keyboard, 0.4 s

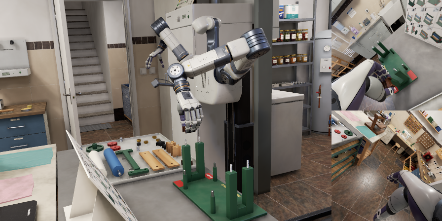R -82 121 2204, 0 100 0, -93 0 -36, 96, tips 15 -12 123, 21 106 124, 4 106 125, -13 107 122, -28 104 102. L 62 295 1081, 0 100 1, -33 -1 94, 23, tips 16 -26 124, 21 -65 126, 4 -65 125, -13 -63 122, -27 -61 109. Base. Camera 501, -1 20 98, 100 6 0

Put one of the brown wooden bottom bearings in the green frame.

L> d5 f12 s35 x14 thumb -1 0 0
